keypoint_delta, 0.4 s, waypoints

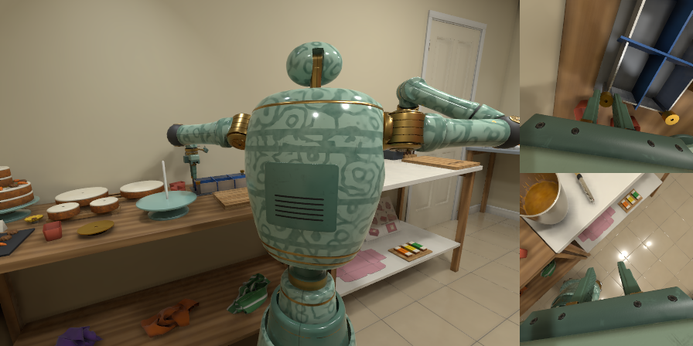R 560 112 970, 13 91 38, 99 -9 -11, 40. L -369 300 1283, -1 100 -1, 51 0 -86, 22. Base. Camera 1222, -1 22 97, 100 3 0

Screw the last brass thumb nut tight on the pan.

R500500500 L500499499471501517529501481 B500500500
